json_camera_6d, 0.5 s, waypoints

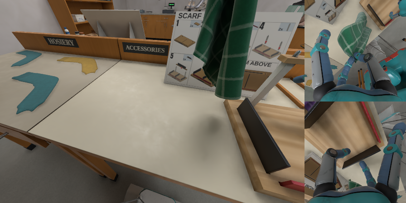R 322 25 165, 1 73 68, -100 -4 5, 35, tips 0 -24 123, 94 0 110, 0 24 123, -96 0 109. L 110 -253 92, -1 74 67, 95 22 -23, 0, tips 0 4 123, 75 0 122, 0 -9 123, -84 0 118. Base. Head 16 43. Camera 278, 0 -73 -68
{"right": {"position": [0.322, 0.025, 0.165], "rotation": [-0.069, 0.681, -0.729, -0.998, -0.043, 0.054], "gripper": 0.035, "thumb": [0.000, -0.024, 0.123], "index": [0.094, 0.000, 0.110], "middle": [0.000, 0.024, 0.123], "ring": [-0.096, 0.000, 0.109]}, "left": {"position": [0.110, -0.253, 0.092], "rotation": [0.317, -0.637, 0.703, 0.949, 0.220, -0.228], "gripper": 0.000, "thumb": [0.000, 0.004, 0.123], "index": [0.075, 0.000, 0.122], "middle": [0.000, -0.009, 0.123], "ring": [-0.084, 0.000, 0.118]}, "base": [0.000, 0.000, 0.000], "head": [0.279, 0.749]}

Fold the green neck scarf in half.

{"right": {"position": [0.295, 0.020, 0.171], "rotation": [0.043, 0.681, -0.731, -0.999, 0.033, -0.028], "gripper": 0.035, "thumb": [0.000, -0.024, 0.123], "index": [0.097, 0.000, 0.108], "middle": [0.000, 0.024, 0.123], "ring": [-0.096, 0.000, 0.108]}, "left": {"position": [0.020, -0.204, 0.170], "rotation": [0.317, -0.636, 0.703, 0.949, 0.218, -0.229], "gripper": 0.000, "thumb": [0.000, -0.027, 0.094], "index": [0.075, 0.000, 0.122], "middle": [0.000, 0.032, 0.081], "ring": [-0.084, 0.000, 0.118]}, "base": [0.000, 0.000, 0.000], "head": [0.277, 0.747]}
